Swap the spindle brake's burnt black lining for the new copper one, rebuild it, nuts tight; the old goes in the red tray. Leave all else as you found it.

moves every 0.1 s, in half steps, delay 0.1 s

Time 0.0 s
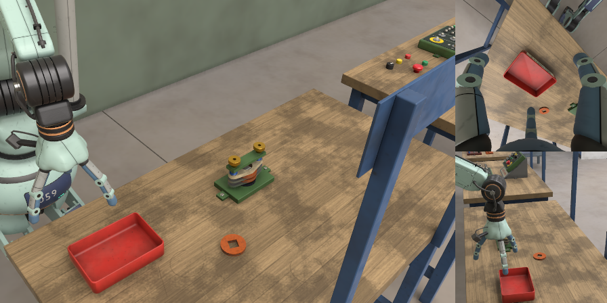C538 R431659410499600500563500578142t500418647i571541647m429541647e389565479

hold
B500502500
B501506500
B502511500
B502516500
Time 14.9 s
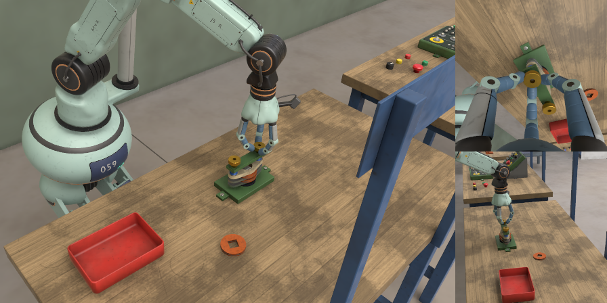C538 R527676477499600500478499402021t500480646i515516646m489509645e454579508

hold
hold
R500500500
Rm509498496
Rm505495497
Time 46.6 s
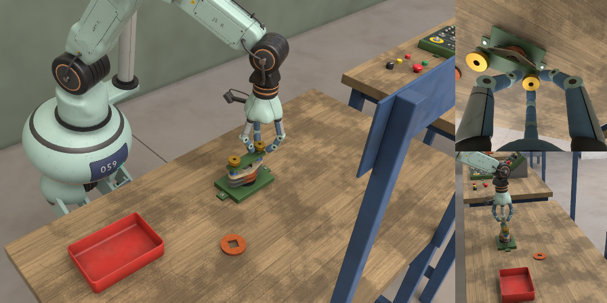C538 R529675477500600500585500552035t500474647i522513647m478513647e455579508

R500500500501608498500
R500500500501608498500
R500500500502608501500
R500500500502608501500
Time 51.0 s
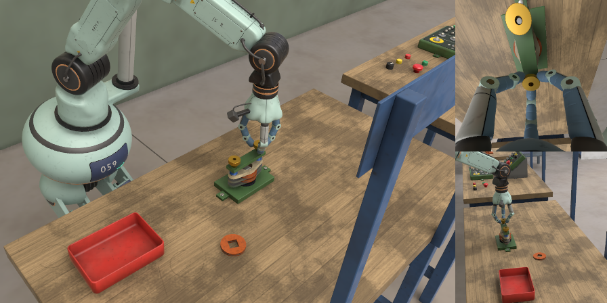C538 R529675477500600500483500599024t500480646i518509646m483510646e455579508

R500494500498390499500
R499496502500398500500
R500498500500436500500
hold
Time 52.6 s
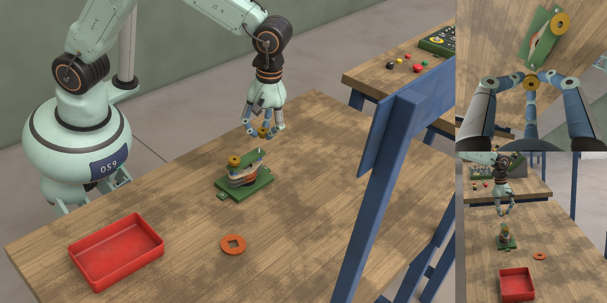C538 R531665479500600500441501581024t500480646i518510647m483510646e453577510

R534494531502602501500t500510496
R534498531502602501500
R534500531500604500500
R531502531501604498500
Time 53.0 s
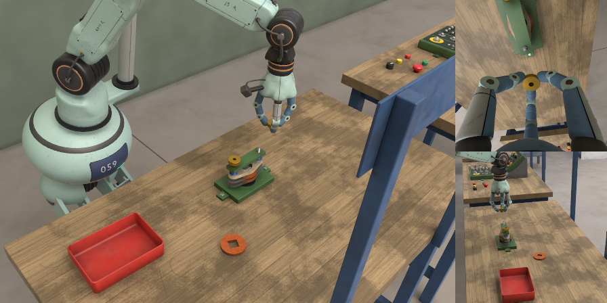C538 R538664485500600500514500599024t500480646i518510647m483510646e457580511

R526510528503604500500
R522520521503604500500
R517540514500602500500
R511560509500604500500
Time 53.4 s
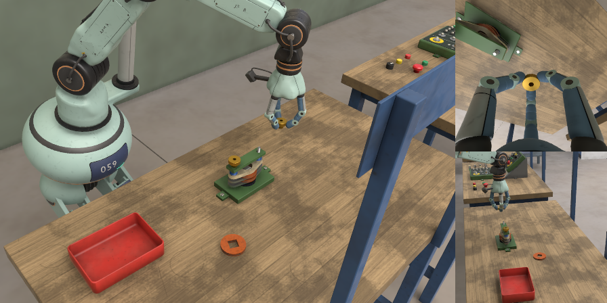C538 R544668491500600500580500560024t500480646i518510647m483510646e461582513

R506572505502604501500
R502574501503602500500
R501574498501592498500
R500572500500580500500
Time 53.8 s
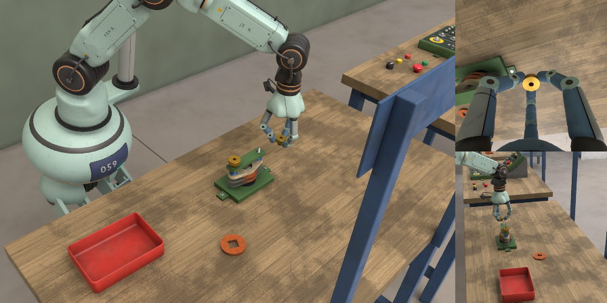C538 R545683492500600500599500488024t500480646i518510647m483510646e466587512

R500562500500548500500
R500546500500518500500
R499530502
R500520500t500506497i491495496m509495496
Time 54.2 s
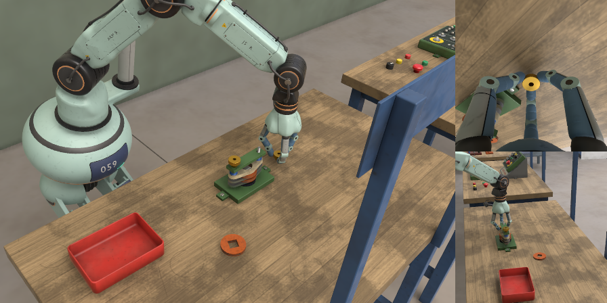C538 R545696492500600500591500459024t500480646i518510647m483510646e470591511

R500510500t500502499i497498499m503498499
Rt500499500i501501500m499500500
Rt500497500i503502500m497502500
Rt500496500i503502500m497502500
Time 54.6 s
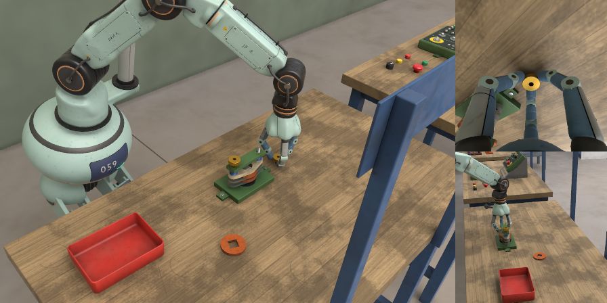C538 R545697492500600500591500459027t500479646i519511647m482510647e471592510

hold
Ri502501500m497502500
Ri502501500
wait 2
Rt500499501
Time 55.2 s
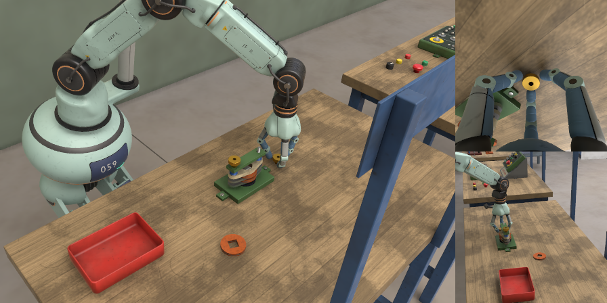C538 R545697492500600500591500459036t500475646i523513647m477513647e471592510

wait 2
R500484500
R500464500500506500500
R500444500500534500500
R498430499500568500500
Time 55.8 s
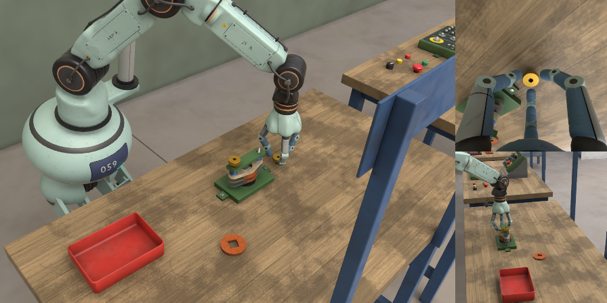C538 R545694492500600500591500458036t500474647i523513647m477513647e470590511

R496424499500590500500
R492422494502602501500
R482430485502604501500
R472438474502606501500
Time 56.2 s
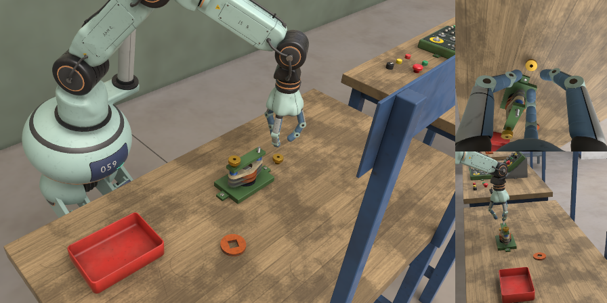C538 R544678491500600500549500413036t500474647i523513647m477513647e464585512

R460452464502608501500
R452466454500608500500
R446480449500608500500
R445492448502606501500
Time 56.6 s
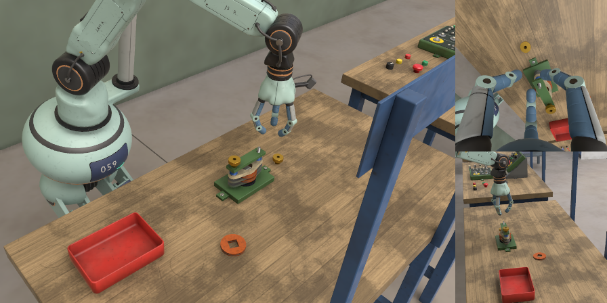C538 R536667484501600500470500404036t500474647i523513647m477513647e456579511

R443498447500606503500
R445500448500606503500
R443504447500608500500
R446508449500604500500
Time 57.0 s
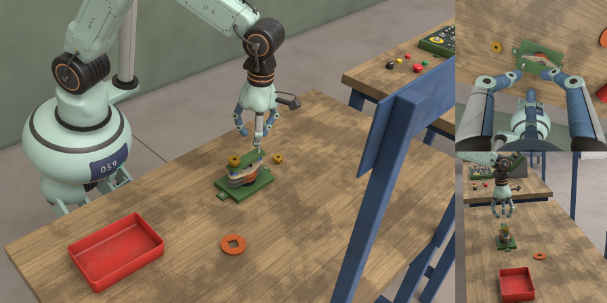C538 R523665472500600500410500456036t500474647i523513647m477513647e449576509

R454516456500596503500
R466526466500580503500
R481534482500548500500
R494538495
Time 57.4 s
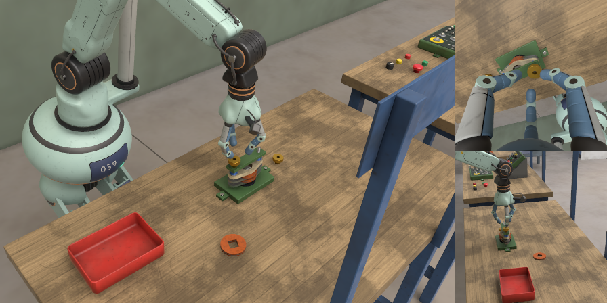C538 R513669462500600500403500525036t500474647i523513647m477513647e445574506

R502532501
R502524501t500506500i495497500m505497500
R500512500
Rt500506500i495497500
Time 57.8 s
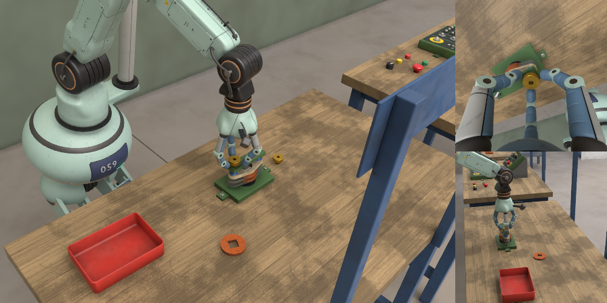C538 R513676462500600500405500532035t500475647i522512647m478513647e447576505

Rt500501500i494497500m505497500
Rt500505498i494497498m505497498
Rt500513494i485492492m515491492
Rt500521489i476487484m523487485
Rt500522489i475485483m525486484
